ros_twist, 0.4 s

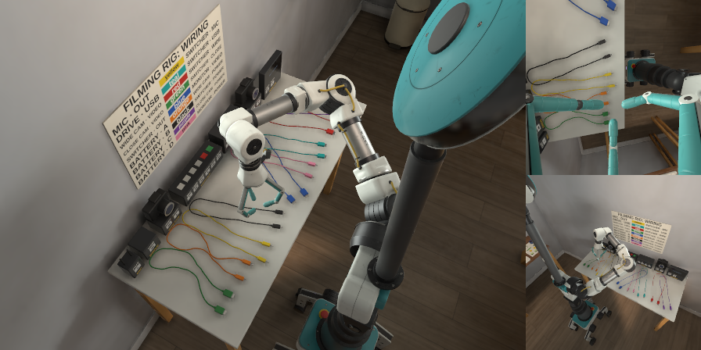R 416 -64 273, -18 11 -98, -82 54 21, 34, tips 0 -25 169, 20 11 173, -19 11 172. Base. Camera 144 426 1367, 25 -47 -85, -88 -47 0

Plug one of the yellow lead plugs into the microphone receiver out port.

twist: {linear: {x: -0.009, y: 0.029, z: -0.130}, angular: {x: 0.03, y: 0.10, z: 0.60}}
gripper: {position: 0.044}
thumb: {thumb_x: 0.000, thumb_y: 0.000, thumb_z: -0.001}
index: {index_x: -0.001, index_y: -0.001, index_z: 0.001}
middle: {middle_x: -0.001, middle_y: -0.001, middle_z: 0.001}
cmd_vel: {linear: {x: 0.000, y: 0.000}, angular: {z: 0.000}}
